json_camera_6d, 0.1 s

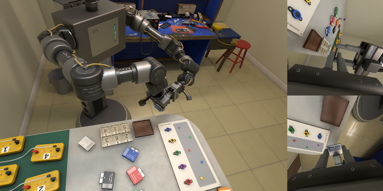R 82 57 826, 14 50 85, -70 -56 44, 42. L 97 47 841, -69 66 -29, -13 -50 -85, 12. Camera 801, 9 -67 -74
{"right": {"position": [0.082, 0.057, 0.826], "rotation": [-0.698, 0.661, -0.276, -0.703, -0.559, 0.440], "gripper": 0.042}, "left": {"position": [0.097, 0.047, 0.841], "rotation": [0.709, 0.555, -0.435, -0.128, -0.505, -0.854], "gripper": 0.012}}

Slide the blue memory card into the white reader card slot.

{"right": {"position": [0.082, 0.056, 0.826], "rotation": [-0.698, 0.661, -0.276, -0.703, -0.558, 0.440], "gripper": 0.033}, "left": {"position": [0.095, 0.049, 0.840], "rotation": [0.710, 0.555, -0.434, -0.128, -0.504, -0.854], "gripper": 0.012}}
